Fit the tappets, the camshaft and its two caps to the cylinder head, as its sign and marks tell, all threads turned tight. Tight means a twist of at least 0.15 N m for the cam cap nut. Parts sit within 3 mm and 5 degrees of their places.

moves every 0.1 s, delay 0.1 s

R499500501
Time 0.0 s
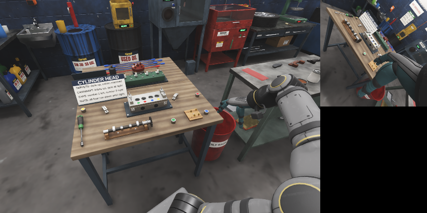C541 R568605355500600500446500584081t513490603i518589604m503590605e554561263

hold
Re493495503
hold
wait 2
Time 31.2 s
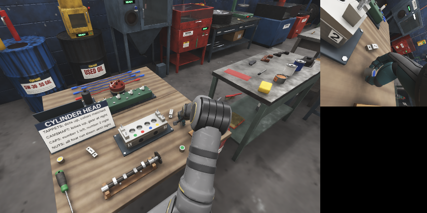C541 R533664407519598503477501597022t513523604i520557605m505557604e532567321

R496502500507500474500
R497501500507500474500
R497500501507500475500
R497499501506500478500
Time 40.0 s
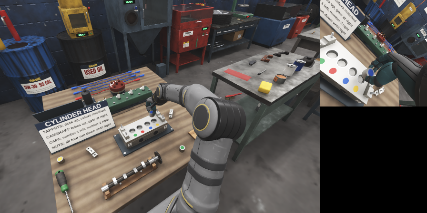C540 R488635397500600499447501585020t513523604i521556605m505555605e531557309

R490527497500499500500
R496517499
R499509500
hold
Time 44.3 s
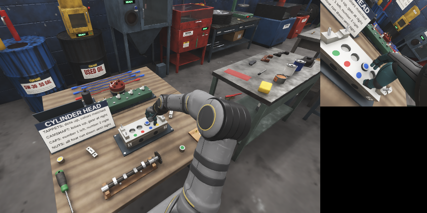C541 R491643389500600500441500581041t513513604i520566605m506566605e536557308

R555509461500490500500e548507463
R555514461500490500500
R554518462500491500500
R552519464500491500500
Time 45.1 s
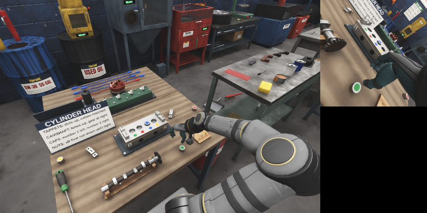C540 R523651367500600500427500568041t513513604i520566605m506566605e561564287

R511514492
R505511496
hold
hold
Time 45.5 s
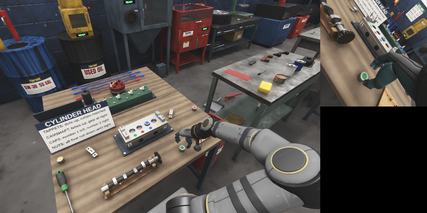C540 R528655364500600500425500566041t513513604i520566605m506566605e565567284

hold
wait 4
R499499502
hold
hold
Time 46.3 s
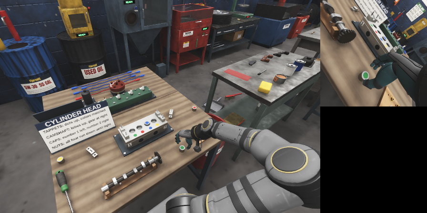C540 R528656364500600500425500567041t513513604i520566605m506566605e565567284

R500500501
hold
hold
R499512503
R499523505
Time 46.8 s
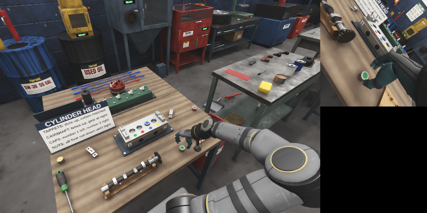C540 R528656364500600500425500567041t513513604i520566605m506566605e565567285

R499528505
R499525504
R499516502
hold
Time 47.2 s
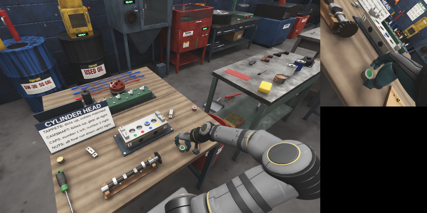C540 R528664365500600500425500566041t513513604i520566605m506566605e567570289

hold
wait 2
Rt500503500i500497500m500497500
Rt500509500i500492500m500491500
Rt500512500i500488500m500488500
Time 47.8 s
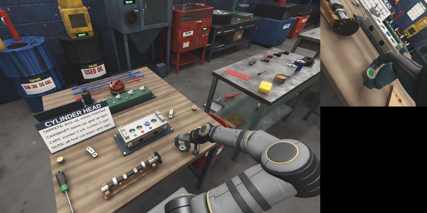C540 R528665365500600500425500567040t513513604i520566605m506566605e567571290

Rt500505500i500498500m500498500
Rt501514496i500493498m499494497
Rt502525491i499488496m499489495
R500498501t503530487i498484495m499484494
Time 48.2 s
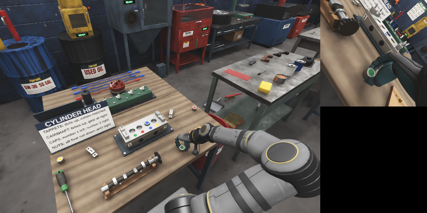C540 R528665365500600500425500567024t513522604i520559605m506559605e567571290

R500490501t503528488i498484495
R499479501t503529487i498483494m500485494
R491466503t503528488
R481457505500499500500
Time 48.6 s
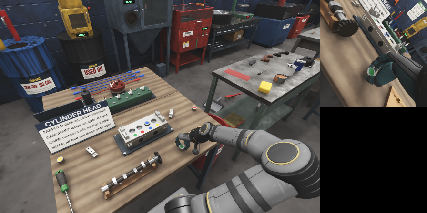C540 R528663365500600500425500567020t513525604i521557605m505557605e567570289

R464456510t503529487i497484495
R449461514500498500500
R438466517500497500500
R433469519500497500500
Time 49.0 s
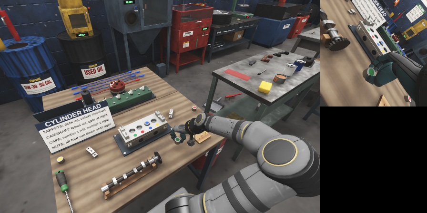C540 R520650368500600500425500566020t513524604i521557605m506557605e560563288

R432471519500497500500
R431472519500497500500
R430472519500497501500
R430473520
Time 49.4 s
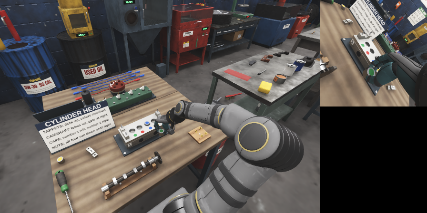C540 R500641373501600499423501563020t513524604i521557605m506557605e549558296

R430473520500497501500
R431476519501497500500
R436489517
R445505515501498500500
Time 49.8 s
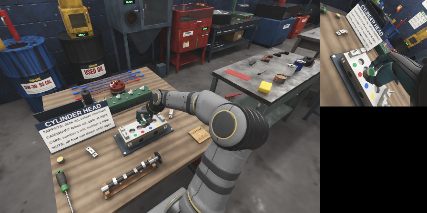C540 R478633379500600499421501561020t512524604i521557605m506557605e538556304

R462524510t505529487i496484494
R479536506
R491537502
R497530500
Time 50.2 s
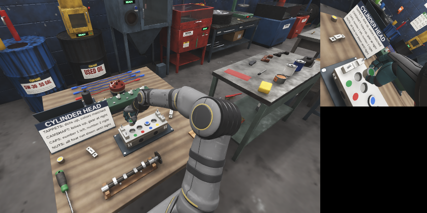C541 R464637383500600499420501560020t513524604i520557605m506557605e531559312

R499519500
R500510500
hold
hold
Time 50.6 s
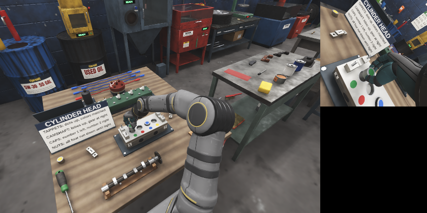C541 R464645383500600500420500560020t514524604i520557605m505556605e530561316

hold
hold
R501502500
R502505499
R502507499
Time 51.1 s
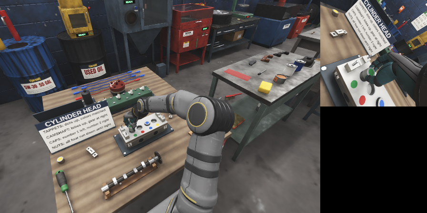C540 R464645383500600500420500560020t514524604i520557605m505556605e530561316

R502508499
R501508500
R500508500
R500508500
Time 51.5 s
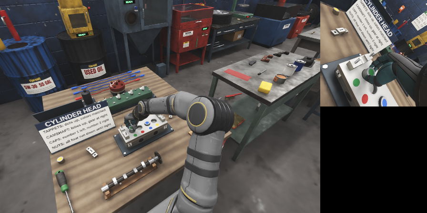C540 R464648383500600500420500560020t514524604i520557605m505556605e530562317

R500508500
R500506500t502529487m499486495
hold
hold
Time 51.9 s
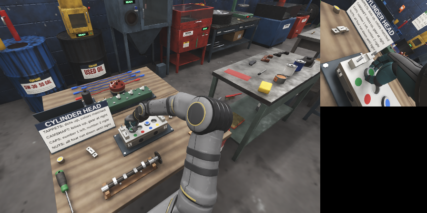C541 R464650383500600500420500560020t514524604i520557605m505556605e530563318

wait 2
Rt501516495i499491498m500493497
Rt501500500i500499500m500499500
Rt500499500i500501500m500501500
Rt500499500i500502500m500502500
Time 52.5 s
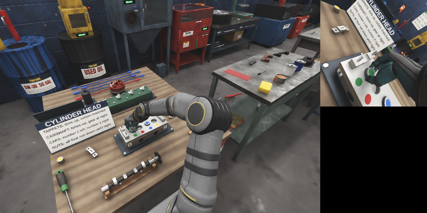C541 R464650382500600500420500560021t513523604i520558605m504557605e530563318

Rt500499500i500502500m500502500
Rt500498500i500503500m500503500
Rt500493500i500506500m500505500
Ri500505500m501504500
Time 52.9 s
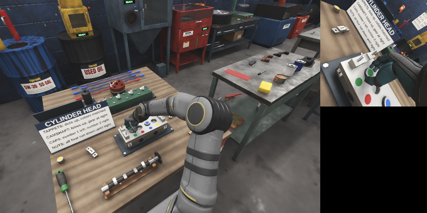C540 R464650382500600500420500560026t513521604i520560605m504559605e530563318

Ri500502500m501503500
hold
hold
hold
R500484500t499498500i500502500m500503500
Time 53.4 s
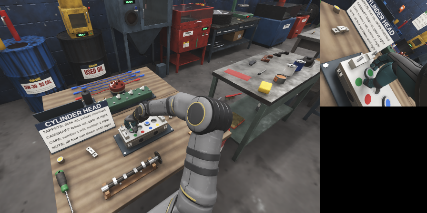C540 R464650382500600500420500560037t513515604i520564605m505564605e530563318

R499468500
R491451497500499500500
R480446492500497500500t500499500
R462457484500494500500
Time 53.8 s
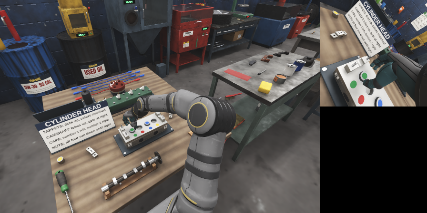C541 R463641382500600500419500559040t512513604i520566605m505566605e530560315

R447473478500492500500
R436491474500490500500e474502507
R431502472500490500500
R430511472500489500500
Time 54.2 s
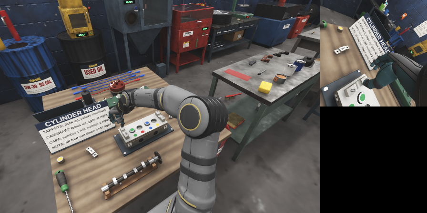C540 R447633376501600500415500552041t513513604i520566605m505566605e524558312

R430516472500489500500
R431520472500489501500
R431522472500490501500
R432523472500490501500
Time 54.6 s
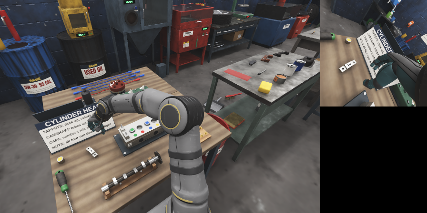C540 R426637367501600500409501542041t513513604i520566605m505566605e513561317

R432524471500490500500
R432524471500490500500
R432524471500489500500
R434523473500489500500
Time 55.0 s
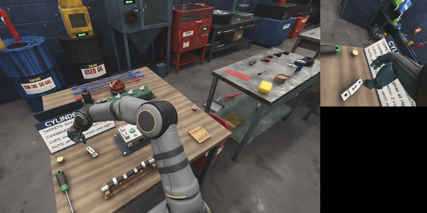C540 R405645358501600499405501532041t513513604i520566605m505566605e498568321

R439522475500490501500
R449519479501492501500
R461516484501494501500
R474515489
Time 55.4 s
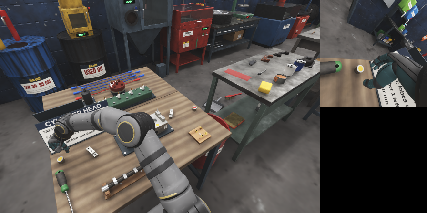C540 R387651350501600499403501522041t513513604i520566605m505566605e484579321

R485514493
R493511497
hold
hold
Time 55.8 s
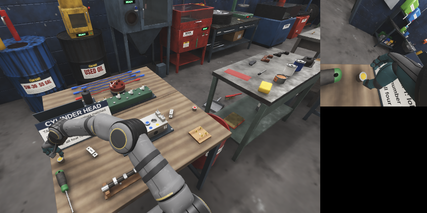C540 R381655348500600500402500520041t513513604i520566605m505566605e478585320

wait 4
R501499500
hold
hold
R502511500
R502522500
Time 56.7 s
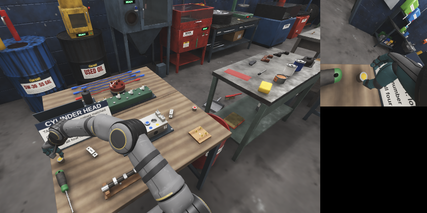C540 R381656348500600500402500520041t513513604i520566605m505566605e478585320

R502527500
R501523500
R501515500
hold
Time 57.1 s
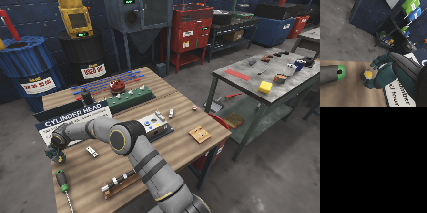C540 R382663348500600500402500520041t513513604i520566605m505566605e477588321

hold
hold
hold
Rt500503500i500497500m500497500
Rt500509500i500492500m500491500
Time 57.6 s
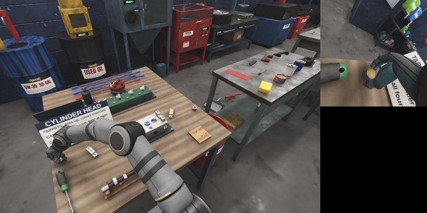C540 R382665348500600500402500520041t513513604i520566605m505566605e477589321

Rt500512500i500488500m500488500
Rt500508499i500497499m500496499
Rt500499500i500499500m500498500
Rt501506498i500496499m500495498
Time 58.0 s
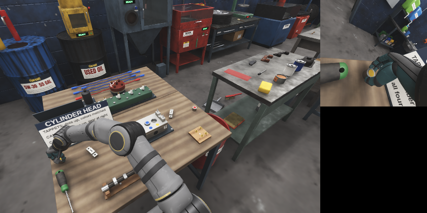C540 R382665348500600500402500520025t513521604i520558605m505558605e477589321

Rt502518495i499488498m500488497
Rt502523493i499487497m500488496
R501498500
R501489500t502523492i498488496m499488495
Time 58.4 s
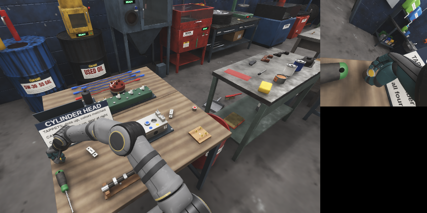C540 R382665348500600500402500520021t513522604i520555605m506556605e477589321

R502478501t502524491
R508464504
R516455508500501500500t502525491i498487496
R532454515499505500500t503526490i498486495m500487494e531466503
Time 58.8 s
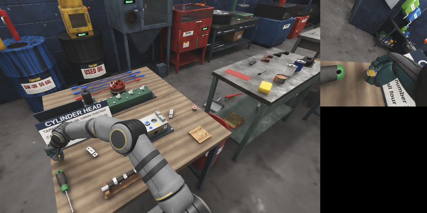C540 R383658348500600500402500520020t513523604i520556605m505556605e478586321

R546459522499510500500t503529488i498484495m500485494e539461501
R558466528500513500500t503531486i498484494m500484493e545460499
R564470530500514500500
R566472531500514499500t503530487m499485493
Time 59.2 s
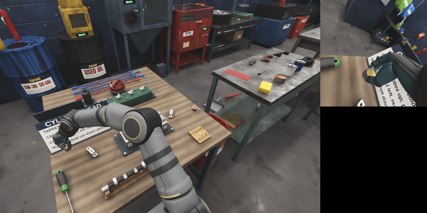C540 R396646355500600500404500530020t513523604i521555605m505556605e489575321

R566473531500514499500t503529488i497485495
R566474531499513499500t503527489i497486495m499486494
R566474531500513500500t503525491i497487496m500487495
R567475531500513500500t503524491m501488495
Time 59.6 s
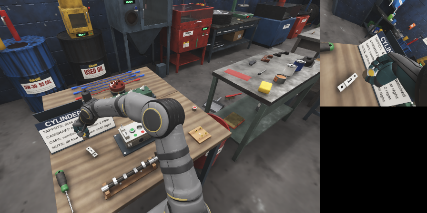C540 R416637365500600500410500543020t512523604i521555605m504555605e502565319

R567476531500514500500t503523492i498488496
R568480532500514499500t503522492m500489496
R568484532499514499500m500489496
R569490532499514499500t502521493
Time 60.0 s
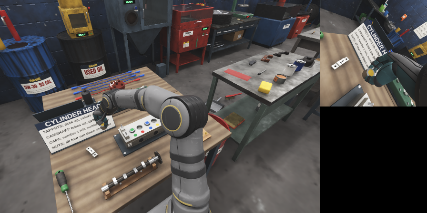C540 R436630375500600500417500556020t513523604i521556605m505555605e514558314

R570495533499514500500t502522492
R570498533500514500500t502523492i497487496m500488495
R570499533500514500500
R570499533500514499500t502524491
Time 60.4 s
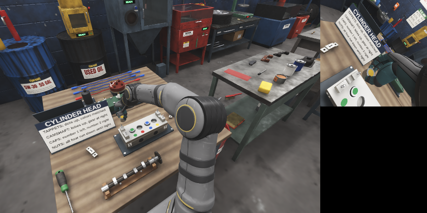C540 R457629385500600499426500568020t513523604i520556605m506555605e522556310

R570500533500514499500e522503499
R567501532500515499500e521504501
R562503530500514500500t502525491e518506503
R551510524500512500500e515507505
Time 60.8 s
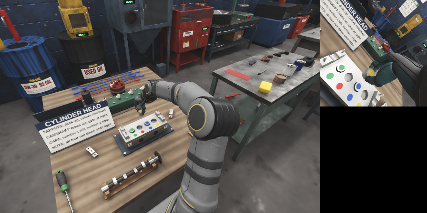C540 R478629395500600499437500578020t513523604i520556605m506555605e529557310

R540519518500508500500
R526531512
R514539507
R506538503
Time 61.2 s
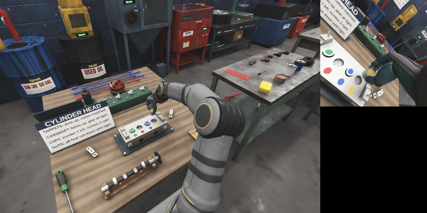C540 R490635401500600499444500583020t513523604i520556605m506556605e533559312

R502530501
R501519500
R500510500
hold
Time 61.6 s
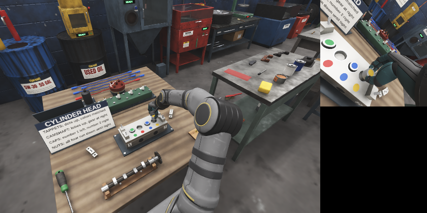C541 R491644401500600499445501583020t513523604i520556605m506555605e534562315

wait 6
R499500500
hold
hold
hold
R500502500
R499505500
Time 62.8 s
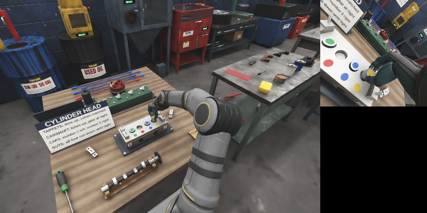C541 R491645401500600499445500583020t513523604i520556605m506556605e534563316

R499507500
R499508501
R500508501
R500508501
